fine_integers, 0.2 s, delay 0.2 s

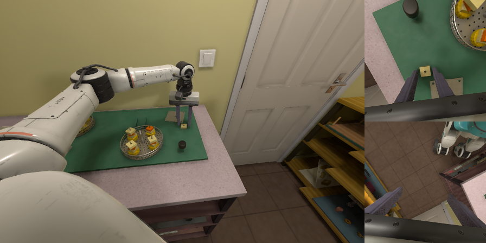R 400 -299 263, 0 0 -100, 0 100 0, 128. L 561 291 30, 0 0 -100, -43 90 0, 42. Base. Head 32 39. Camera 143 45 432, 66 41 -63, 52 -85 0
39962,-29930,26281,16,-31399,28,12800,56138,29098,2976,6986,-30627,25,4239,0,0,0,5503,6819

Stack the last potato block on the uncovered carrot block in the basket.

39970,-29923,26281,17,-31399,30,12800,56132,29089,1204,6992,-30631,31,4239,0,6,3,5499,6820
